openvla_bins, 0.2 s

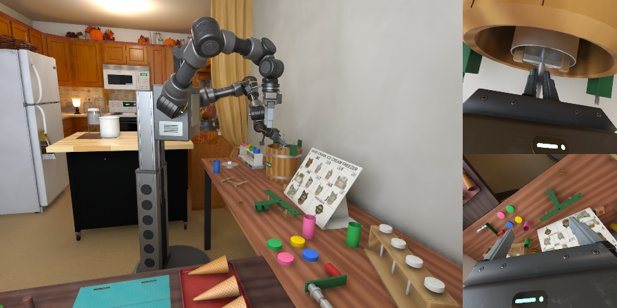R 146 -123 1044, -3 97 22, 4 -22 97, 110. L 329 -65 1652, 78 53 34, -25 -23 94, 12. Base. Camera 519, 3 -97 -22

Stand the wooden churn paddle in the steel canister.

128 128 128 128 128 128 255 127 146 132 128 128 128 0 128 128 128
